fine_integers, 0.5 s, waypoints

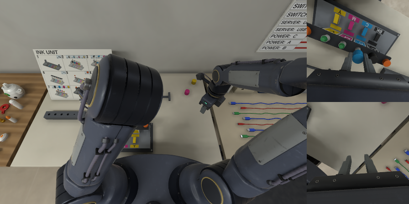R 375 -246 972, 0 0 -100, 68 -73 0, 35. L 327 203 936, 0 0 -100, -31 95 0, 28. Base. Head 0 57. Camera 42 -1 1546, 54 0 -84, 0 -100 0
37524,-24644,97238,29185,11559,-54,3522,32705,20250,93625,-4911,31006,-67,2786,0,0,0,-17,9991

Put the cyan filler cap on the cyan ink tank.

37548,-24666,97220,29179,11554,-66,3522,32805,20220,92899,-4901,31107,-34,0,1,3,-1,-17,9985
